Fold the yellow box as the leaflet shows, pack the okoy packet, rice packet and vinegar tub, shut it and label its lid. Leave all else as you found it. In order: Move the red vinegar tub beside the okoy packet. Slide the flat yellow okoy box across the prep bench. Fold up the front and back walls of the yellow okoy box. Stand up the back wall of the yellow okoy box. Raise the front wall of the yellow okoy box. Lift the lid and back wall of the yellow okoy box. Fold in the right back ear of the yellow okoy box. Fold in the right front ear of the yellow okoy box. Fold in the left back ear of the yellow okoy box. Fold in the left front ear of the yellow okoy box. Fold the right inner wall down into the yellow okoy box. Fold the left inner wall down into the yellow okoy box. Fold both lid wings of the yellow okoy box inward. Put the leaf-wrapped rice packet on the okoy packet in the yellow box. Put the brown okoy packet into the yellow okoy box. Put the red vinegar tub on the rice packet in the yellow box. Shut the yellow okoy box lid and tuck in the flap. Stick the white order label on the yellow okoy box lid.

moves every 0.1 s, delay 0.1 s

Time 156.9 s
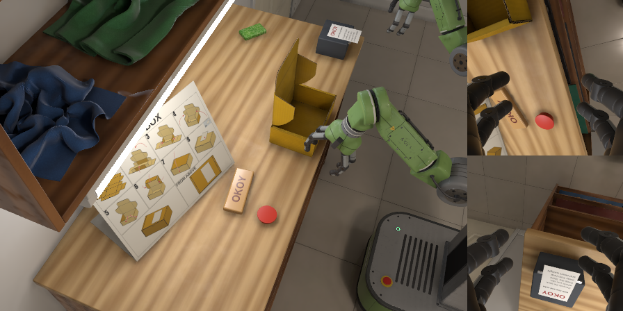C553 R648747577488597521480518404077t518454646i518547647m482547646r482453646e686730509 L566750430472595512569529434077t518547646i518454646m482454647r482547647e643731396

hold
B500500501
B500496506
B500490516
B500482527
B501476538
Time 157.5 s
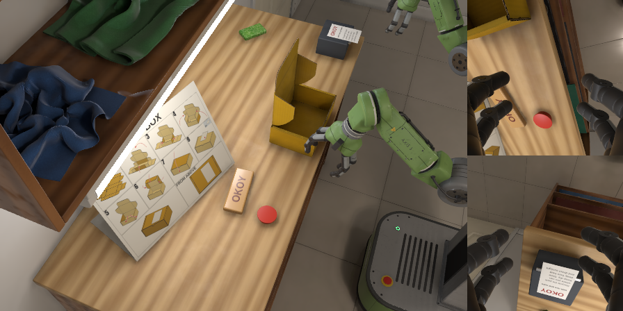C553 R644746577488597521483519403077t518454646i518547647m482547646r482453646e684729511 L566750428472595511571529436077t518547646i518454646m482454647r482547647e645731397

B502469547
B502464556
B502459564
B503455571
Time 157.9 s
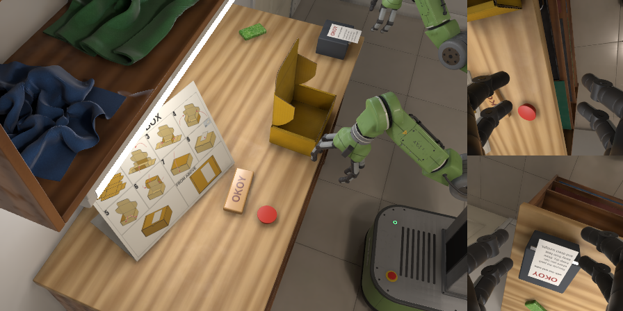C553 R627747580485597519497518402077t518454646i518547647m482547646r482453646e675729521 L571750421470595507580529447077t518547646i518454646m482454647r482547647e655731402

B504451576
B504449580
B504447582
B504447583
